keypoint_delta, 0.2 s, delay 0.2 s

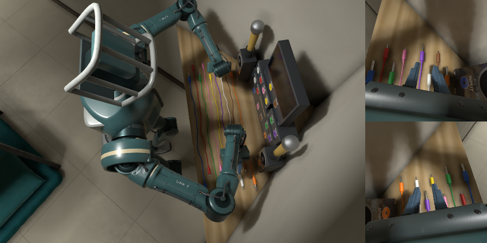R 164 1085 171, 8 80 -60, -99 -2 -15, 27. L 117 1101 715, 0 79 61, 100 1 -1, 28. Base. Camera 1981, -5 94 35, 100 5 0

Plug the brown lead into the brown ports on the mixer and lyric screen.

R531534560499497498508497498 L519519486499498500508499502
